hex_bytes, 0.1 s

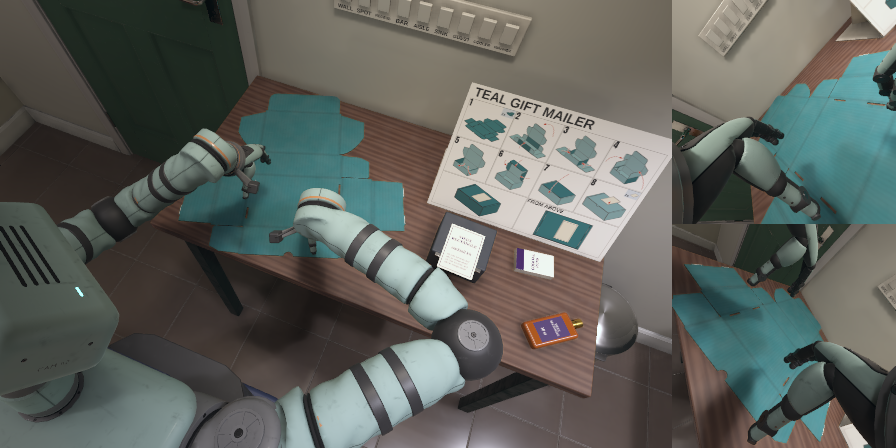R -34 763 419, 1 99 -11, -10 11 99, 81, tips 13 -10 103, 18 89 104, 3 90 105. L -156 742 536, 0 100 0, -36 0 -93, 81, tips 13 10 103, 18 -89 104, 3 -89 105. Base. Camera 1686, 2 87 49, 100 -2 0

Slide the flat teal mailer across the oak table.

7368C383C8008008000008008008008008008008008008007257CB8787E67FE7C1000800800800800800800800800800800800800
